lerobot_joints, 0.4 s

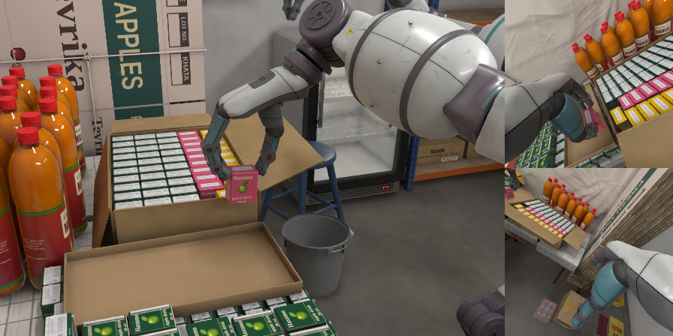R joints -25 79 107 119 96 -98 19, 451 -559 428, 0 0 -100, 100 0 0, 119, tips 21 -14 152, 30 130 154, 6 130 155. L joints 131 33 -82 106 57 -87 73, 802 19 277, 10 0 -100, -99 -3 -10, 42, tips 21 -27 153, 34 -90 154, 9 -90 154. Torso joints 315. Base. Camera 992 775 622, -24 -88 -41, -96 26 0
{"right_j1.pos": -25.1, "right_j2.pos": 79.0, "right_j3.pos": 106.8, "right_j4.pos": 119.3, "right_j5.pos": 96.2, "right_j6.pos": -98.3, "right_j7.pos": 18.8, "right_grip.pos": 100, "right_thumb_x.pos": 21.3, "right_thumb_y.pos": -13.6, "right_thumb_z.pos": 151.9, "right_index_x.pos": 29.9, "right_index_y.pos": 129.6, "right_index_z.pos": 153.6, "right_middle_x.pos": 5.8, "right_middle_y.pos": 130.3, "right_middle_z.pos": 154.5, "left_j1.pos": 130.7, "left_j2.pos": 33.2, "left_j3.pos": -82.2, "left_j4.pos": 105.9, "left_j5.pos": 57.2, "left_j6.pos": -86.9, "left_j7.pos": 73.0, "left_grip.pos": 35, "left_thumb_x.pos": 21.4, "left_thumb_y.pos": -27.2, "left_thumb_z.pos": 152.8, "left_index_x.pos": 33.7, "left_index_y.pos": -89.6, "left_index_z.pos": 154.1, "left_middle_x.pos": 8.9, "left_middle_y.pos": -89.7, "left_middle_z.pos": 154.3, "t1.pos": 314.7, "forward.pos": 0.0, "left.pos": 0.0, "turn_left.pos": 0.0}

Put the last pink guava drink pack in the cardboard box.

{"right_j1.pos": -25.0, "right_j2.pos": 78.9, "right_j3.pos": 106.9, "right_j4.pos": 119.4, "right_j5.pos": 96.2, "right_j6.pos": -98.4, "right_j7.pos": 19.0, "right_grip.pos": 100, "right_thumb_x.pos": 21.2, "right_thumb_y.pos": -13.5, "right_thumb_z.pos": 151.9, "right_index_x.pos": 30.0, "right_index_y.pos": 129.5, "right_index_z.pos": 153.6, "right_middle_x.pos": 5.7, "right_middle_y.pos": 130.2, "right_middle_z.pos": 154.5, "left_j1.pos": 130.2, "left_j2.pos": 28.2, "left_j3.pos": -84.6, "left_j4.pos": 104.4, "left_j5.pos": 44.4, "left_j6.pos": -82.6, "left_j7.pos": 76.7, "left_grip.pos": 23, "left_thumb_x.pos": 21.7, "left_thumb_y.pos": -35.9, "left_thumb_z.pos": 151.2, "left_index_x.pos": 33.2, "left_index_y.pos": -86.0, "left_index_z.pos": 153.5, "left_middle_x.pos": 8.5, "left_middle_y.pos": -85.2, "left_middle_z.pos": 153.3, "t1.pos": 314.7, "forward.pos": -0.1, "left.pos": -0.1, "turn_left.pos": 0.0}
